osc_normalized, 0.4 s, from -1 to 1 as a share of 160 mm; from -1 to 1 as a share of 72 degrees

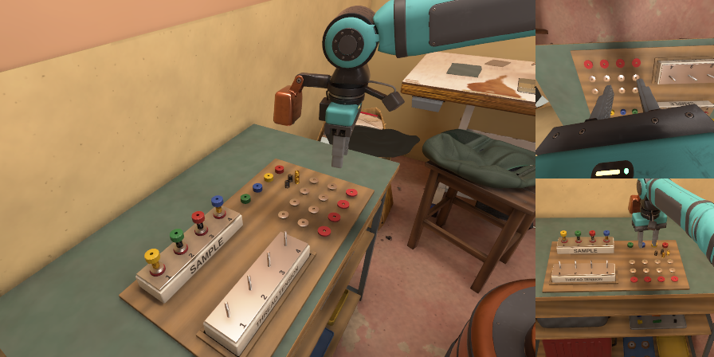R 685 -36 927, 0 0 -100, 9 100 0, 41. Camera 646 530 1279, 27 -76 -59, -95 -30 -4

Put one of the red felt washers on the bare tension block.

[0.061, 0.159, -0.523, 0.003, -0.003, -0.079, 0.25]
